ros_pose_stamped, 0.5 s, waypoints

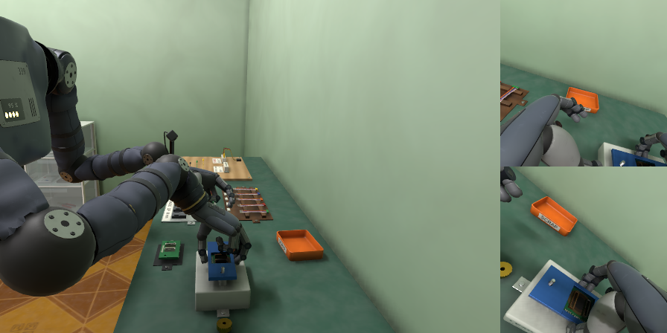R 506 12 72, 0 0 -100, 100 8 0, 54, tips 15 11 125, 24 79 126, 7 80 125, -10 40 66, -21 39 59. L 486 168 137, 40 -69 -60, -87 -50 0, 69, tips 15 -5 125, 24 -88 125, 6 -89 125, -10 -40 66, -21 -39 60. Base. Camera 519 -660 446, 6 97 -24, 100 -5 4
right_pose: {position: {x: 0.5059, y: 0.0123, z: 0.0722}, orientation: {x: -0.676, y: -0.736, z: 0.001, w: 0.001}}
right_gripper: {position: 0.0540}
right_thumb: {thumb_x: 0.0151, thumb_y: 0.0105, thumb_z: 0.1245}
right_index: {index_x: 0.0240, index_y: 0.0791, index_z: 0.1257}
right_middle: {middle_x: 0.0065, middle_y: 0.0800, middle_z: 0.1254}
right_ring: {ring_x: -0.0096, ring_y: 0.0404, ring_z: 0.0660}
right_little: {little_x: -0.0209, little_y: 0.0395, little_z: 0.0593}
left_pose: {position: {x: 0.4862, y: 0.1681, z: 0.1368}, orientation: {x: 0.774, y: -0.449, z: 0.385, w: 0.223}}
left_gripper: {position: 0.0685}
left_thumb: {thumb_x: 0.0149, thumb_y: -0.0048, thumb_z: 0.1245}
left_index: {index_x: 0.0236, index_y: -0.0881, index_z: 0.1255}
left_middle: {middle_x: 0.0059, middle_y: -0.0886, middle_z: 0.1249}
left_ring: {ring_x: -0.0096, ring_y: -0.0402, ring_z: 0.0662}
left_little: {little_x: -0.0214, little_y: -0.0390, little_z: 0.0598}
base: {forward: 0.0000, left: 0.0000, turn_left: 0.000}

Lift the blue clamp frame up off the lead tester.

right_pose: {position: {x: 0.5056, y: 0.0123, z: 0.0892}, orientation: {x: -0.676, y: -0.737, z: 0.001, w: 0.001}}
right_gripper: {position: 0.0357}
right_thumb: {thumb_x: 0.0161, thumb_y: 0.0345, thumb_z: 0.1204}
right_index: {index_x: 0.0228, index_y: 0.0658, index_z: 0.1232}
right_middle: {middle_x: 0.0064, middle_y: 0.0668, middle_z: 0.1223}
right_ring: {ring_x: -0.0096, ring_y: 0.0404, ring_z: 0.0609}
right_little: {little_x: -0.0209, little_y: 0.0395, little_z: 0.0559}
left_pose: {position: {x: 0.4857, y: 0.1680, z: 0.1369}, orientation: {x: 0.774, y: -0.450, z: 0.386, w: 0.223}}
left_gripper: {position: 0.0681}
left_thumb: {thumb_x: 0.0152, thumb_y: -0.0054, thumb_z: 0.1243}
left_index: {index_x: 0.0236, index_y: -0.0886, index_z: 0.1254}
left_middle: {middle_x: 0.0058, middle_y: -0.0888, middle_z: 0.1250}
left_ring: {ring_x: -0.0096, ring_y: -0.0402, ring_z: 0.0663}
left_little: {little_x: -0.0212, little_y: -0.0390, little_z: 0.0598}
base: {forward: -0.0001, left: 0.0000, turn_left: 0.000}
